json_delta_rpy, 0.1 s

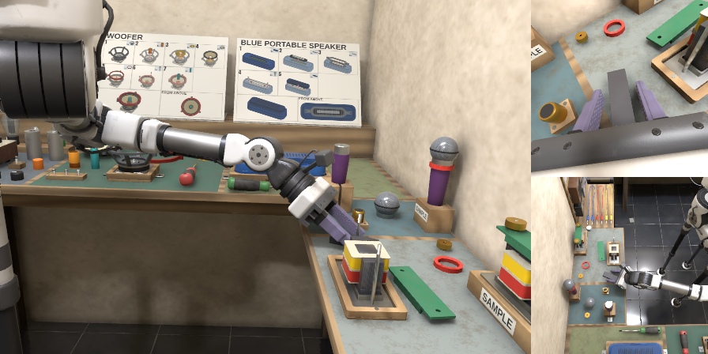R 707 41 15, 61 -54 -58, -67 -75 0, 48. Base. Camera 316 -563 329, 32 90 -29, 94 -32 5

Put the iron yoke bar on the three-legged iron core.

{"arm": {"grip": 0.07}}
